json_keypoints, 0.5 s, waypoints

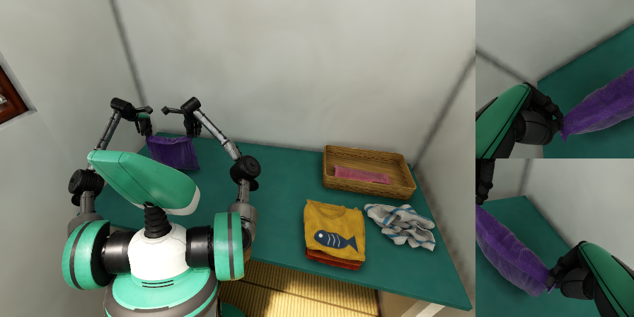R 660 -28 1035, -5 11 -99, 99 9 -4, 0, tips 14 67 112, 20 44 121, 4 49 123, -12 49 121, -28 50 109. L 698 180 1036, -4 1 -100, -99 13 4, 0, tips 19 -47 122, 22 -60 127, 4 -50 123, -13 -48 122, -27 -51 109. Base. Camera -300 -233 1651, 78 -1 -62, -5 -100 -4
{"right": {"points": [666.5, -41.5, 1154.5, 650.3, -29.3, 1035.8, 670.2, -27.5, 1034.9], "thumb": [13.7, 67.3, 111.8], "index": [20.4, 44.1, 120.9], "middle": [3.6, 49.4, 122.6], "ring": [-12.4, 48.5, 121.2], "little": [-27.5, 50.2, 109.4]}, "left": {"points": [702.4, 179.0, 1155.7, 688.2, 181.0, 1036.1, 708.0, 178.3, 1035.4], "thumb": [18.7, -46.9, 121.8], "index": [21.5, -60.2, 127.3], "middle": [3.8, -49.8, 123.1], "ring": [-12.6, -48.2, 121.8], "little": [-27.2, -50.5, 109.5]}, "base": [0.0, 0.0, 0.000]}

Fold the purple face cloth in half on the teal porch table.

{"right": {"points": [654.3, -84.6, 1170.1, 634.7, -74.0, 1051.7, 654.3, -70.1, 1050.5], "thumb": [19.4, 76.6, 105.8], "index": [19.3, 33.8, 115.4], "middle": [4.9, 43.1, 119.3], "ring": [-12.4, 48.4, 121.2]}, "left": {"points": [669.1, 137.9, 1170.8, 652.8, 138.1, 1051.5, 672.8, 137.6, 1050.4], "thumb": [21.3, -79.0, 101.5], "index": [19.0, -31.4, 113.7], "middle": [4.5, -43.4, 119.7]}, "base": [0.1, -0.1, 0.000]}
